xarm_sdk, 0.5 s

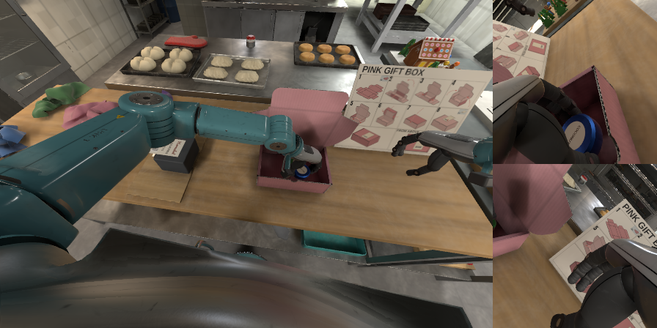R 453 -359 173, 8 3 -100, 94 34 9, 44, tips 15 17 124, 21 76 125, 4 76 125. L 442 -117 61, 1 -4 -100, -39 92 -4, 50, tips 14 -14 124, 22 -78 125, 4 -80 125. Base. Camera 124 14 541, 54 11 -83, 19 -98 0
right.set_servo_cartesian([453.2, -359.2, 173.1, 175.0, 0.1, 109.8])
right.set_gripper_position(388)
right.move_thumb(14.9, 17.3, 124.1)
right.move_index(21.0, 76.3, 125.0)
right.move_middle(4.0, 76.0, 125.3)
left.set_servo_cartesian([442.4, -116.7, 61.4, -177.8, -0.1, -156.8])
left.set_gripper_position(446)
left.move_thumb(14.0, -14.0, 124.3)
left.move_index(21.6, -78.5, 125.1)
left.move_middle(3.7, -80.3, 125.3)
base.move(0.0, 0.0, 0.0)

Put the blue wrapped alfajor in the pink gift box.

right.set_servo_cartesian([453.1, -359.4, 173.3, 175.0, 0.0, 109.8])
right.set_gripper_position(391)
right.move_thumb(15.0, 17.6, 124.3)
right.move_index(20.9, 76.3, 125.0)
right.move_middle(4.0, 76.2, 125.3)
left.set_servo_cartesian([442.2, -116.7, 21.2, -177.7, 0.0, -156.5])
left.set_gripper_position(318)
left.move_thumb(15.0, -34.8, 120.4)
left.move_index(21.0, -66.6, 123.1)
left.move_middle(4.2, -71.9, 123.3)
base.move(0.0, -0.1, 0.0)
